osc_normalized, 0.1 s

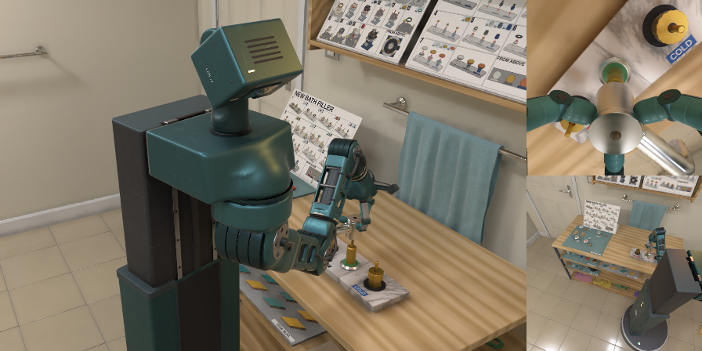R -58 534 153, 0 0 -100, -4 -100 0, 35, tips 0 -26 136, 23 13 136, -22 13 136. Base. Camera 642 -576 899, -62 66 -42, 73 69 1

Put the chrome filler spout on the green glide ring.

[0.000, -0.004, -0.017, -0.004, -0.001, 0.000, 0.72, 0.000, 0.000, 0.000, 0.000, 0.000, 0.000, 0.000, 0.000, 0.000, 0.000, 0.000, 0.000]
